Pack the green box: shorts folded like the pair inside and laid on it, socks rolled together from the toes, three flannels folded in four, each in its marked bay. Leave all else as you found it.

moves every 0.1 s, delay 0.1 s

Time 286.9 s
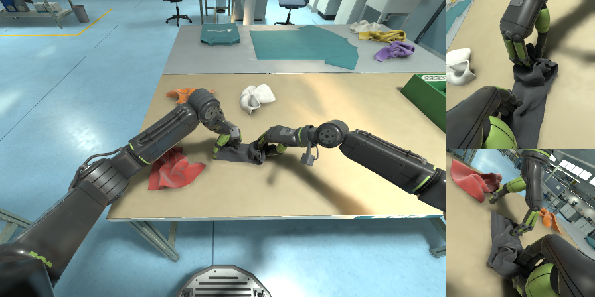C550 R538627353479597514419475554003t517543620i521562625m504561625r487557622l472558609e615580276 L503623352484598487425479437080t515501624i521405625m504406625r487405622l473405607e432592301 E500550

Rm501490496l500499500
R499504499t503526487i500478491m500489496
Rr500497499l500499500
Ri500477491l500499500
Rm501489495l500498500
Rt502527486r500497500
Rm501488495
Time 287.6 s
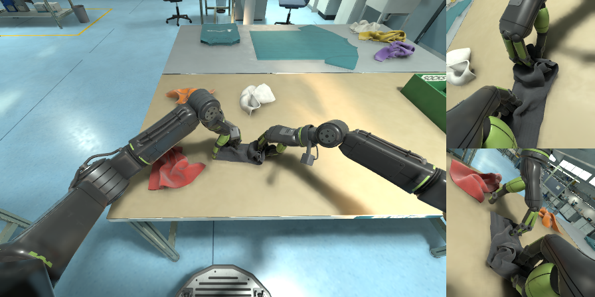C550 R538626353479597514420475554003t518543621i524561626m503560625r487556622l472556609e615580276 L503623352484598487425479437080t515501624i521405625m504406625r487405622l473405607e432592301 E500550

hold
hold
Rt501528485i494477490r500497499 L496499497
Rl501499500 L492499494
Rt501528485 L490500493
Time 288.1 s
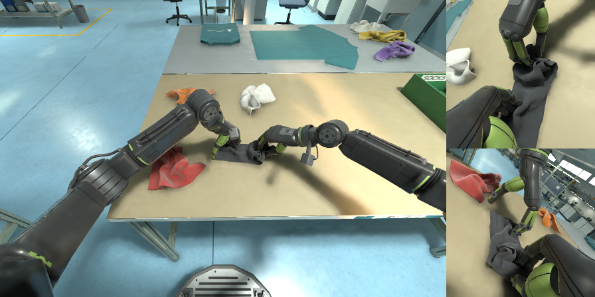C550 R538626353479597514420475554002t518543621i520561626m504559625r487554622l472555609e615580276 L502623351484598487425479437080t515501624i521405625m504406625r487405622l473405607e432592301 E500550

Ri502476490 L489500493
L489500492
L489500492i499501500
L490500492
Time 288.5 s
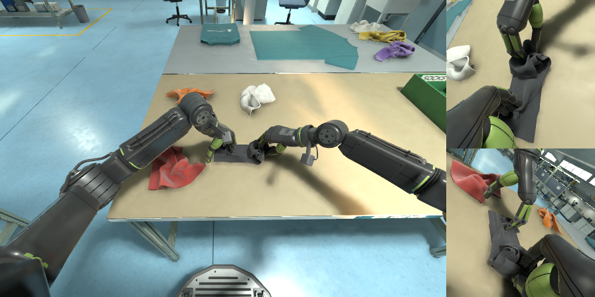C550 R538627353479597514419475554002t517543622i516561626m504558625r487553622l473554609e615580276 L498624348484598487425480437080t515501624i521405625m504406625r487405622l473405607e427593299 E500550

L490499492
L490499492
L490500493
L490500493
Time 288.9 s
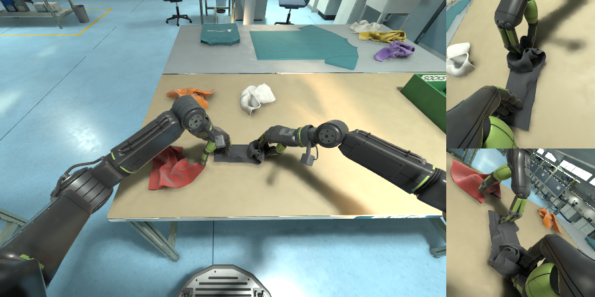C550 R538627353479597514419475554002t517543622i516561626m504558625r487553622l473554609e615580276 L494624345484598487425480437080t515501624i521406625m504406625r487405622l473405607e423594297 E500550

L490500492
L490499492
L490499493
L491493494
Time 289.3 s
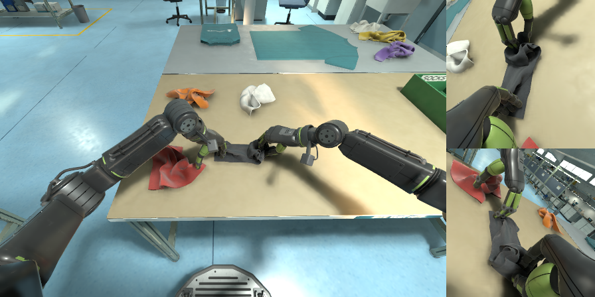C550 R538627353479597514419475554002t517543622i516561626m504558625r487553622l473554609e615580277 L490624342484598487425479437080t515501624i521406625m504406625r487405622l473405607e419595295 E500550

L492484494
L493478494
L493477494
L493477494
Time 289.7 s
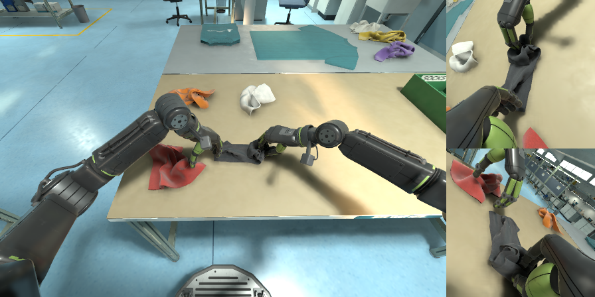C550 R538627353479597514419475554002t517543622i516561626m504558625r487553622l473554609e615580277 L487619340484598487425480437080t515501624i520406625m504406625r487405622l473405607e416594294 E500550

L492477494
L483478493501496499500
L470478492504490497500
L463479490505486496500
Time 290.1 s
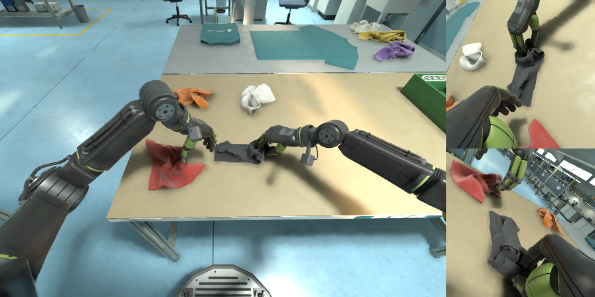C550 R538627353479597514419475554002t517543622i516561626m504558625r487553622l473554609e615580276 L481608337486598488428481433080t515501624i520406625m504406625r487405622l473405607e412590295 E500550

L461479490505485496500
L461479490505486496500
L461479490505486496500
L462479490505486496500
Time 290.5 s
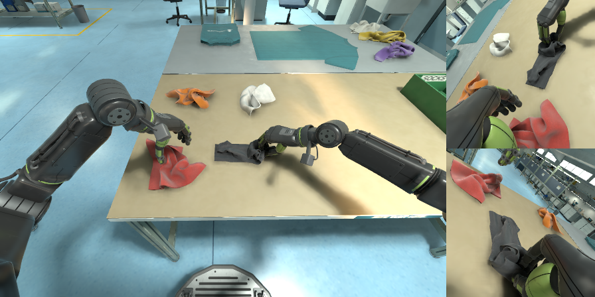C550 R538627353479597514419475554002t517543622i516561626m504558625r487553622l473554609e616580277 L465599333495600494443492418080t515501624i520406625m504406625r487405622l473405607e398589286 E500550

L462479490505486496500
L473485493504490498500
L489493497
L499499500500499500500
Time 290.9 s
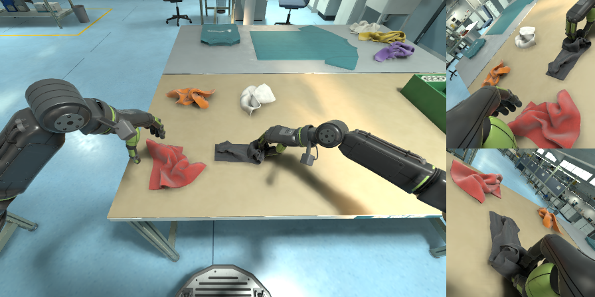C550 R538627353480597514419475554002t517543622i516561626m504558625r487553622l473554609e616580277 L452592330500600500457500410080t515501624i520406625m504406625r487405622l473405607e386584275 E500550

hold
hold
R498499500497498496500
R496494501495496492500
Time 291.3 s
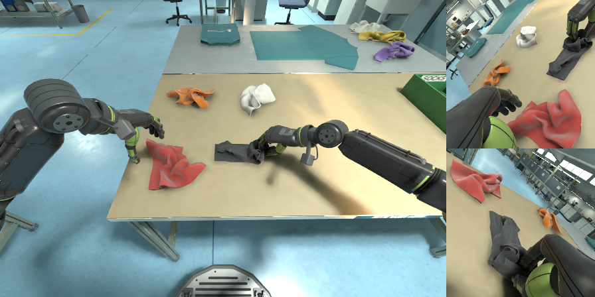C550 R538627353480597514419476554002t517543622i516561626m504558625r487553622l473554609e616580277 L452592330500600500458500409080t515501624i520406625m504406625r487405622l473405607e385584275 E500550

R493490502493494489500
R493487502493494488500 L500499499
R493484502494494488500t503528485i504476490
R493484501494494488500
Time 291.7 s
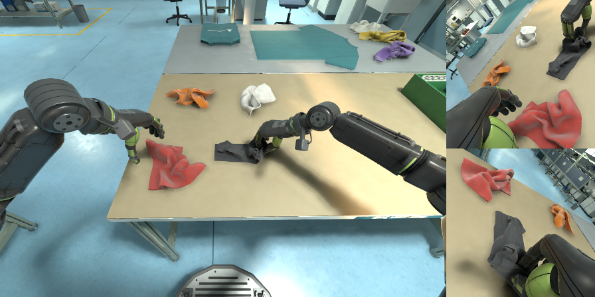C550 R536623353495600503412494548001t517543622i516561626m504558625r487552622l473554609e611577284 L452592330500600500458500409080t515501624i520406625m504406625r487405622l473405607e386584274 E500550

R491486501494494488500
R490489501495493488500
R489492501496493488500
R488493501496493488500m501490495
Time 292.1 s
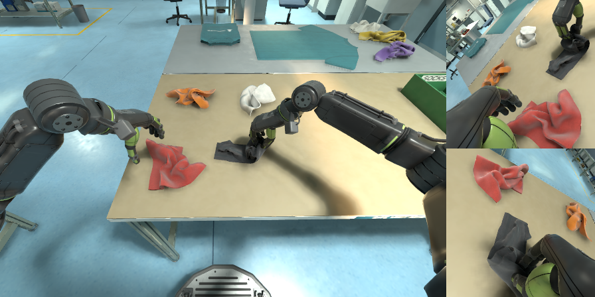C550 R533618354513599495409514539001t518543622i516561626m504557625r487552622l473554609e603571294 L452592330500600500458500409080t515501624i520406625m504406625r487405622l473405607e386584274 E500550

R488493501496493488500
R489492501496493489500
R489493500496493489500
R488493500496493489500e473485516
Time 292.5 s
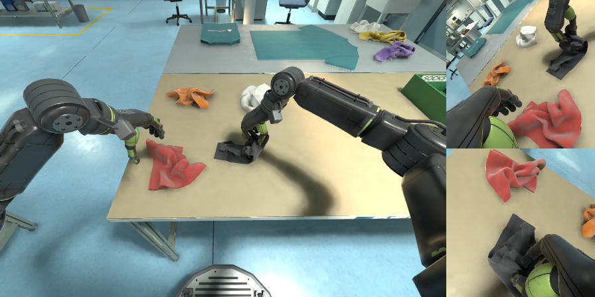C550 R529615354528596492409529529001t518543622i516560626m504557625r487552622l473554609e593567302 L452592329500600500458500409080t515501624i520406625m504406625r487405622l473405607e386584274 E500550

R487496500497493488500i504476491
R486500500498492486500
R484503499498491486500
R483504498498491486500t501530484i504476490r500499500l500499500
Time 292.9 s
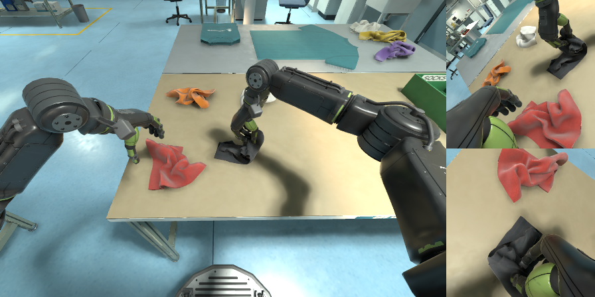C550 R523614354549587491415549516001t519542622i516560626m504556624r487552622l473554609e580562309 L452592329500600500458500409080t515501624i520406625m504406625r487405622l473405607e386584274 E500550

R484503498499492486500m500491496
R484503499499492487500
R486505498499493488500t501530483m501490496
R488508498500494489500i502475490r500499500l500499500
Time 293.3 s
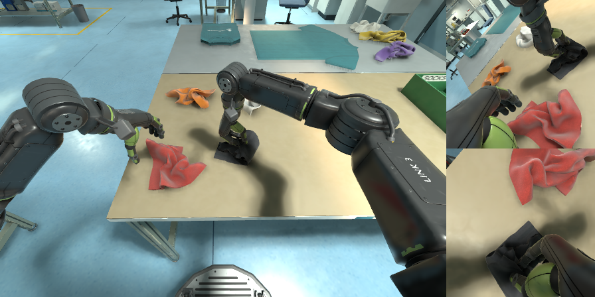C550 R517616354566575496425566504000t520542623i518560626m503555624r487551622l473553609e564560312 L452592329500600500458500409080t515501624i520406625m504406625r487405622l473405607e386584274 E500550

R489510498500495491500
R490511498500495491500t500531483
R490511498500495491500
R489510498501495491500i499475489m500490495
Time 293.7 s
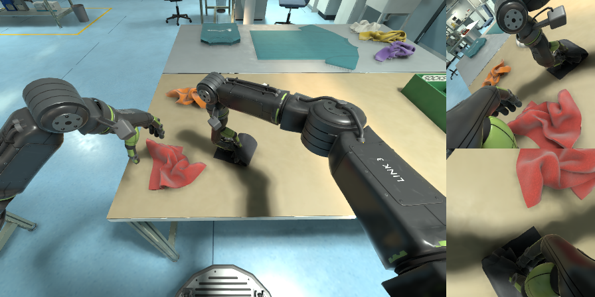C550 R512620354576565501435576499000t521542623i520559627m505555625r487550622l473552609e552561313 L452592329500600500458500409080t515501624i520406625m504406625r487405622l473405607e386584274 E500550

R493507499501497494500t499532482r500499500
hold
R501500499l500499500
R501499499500499500500
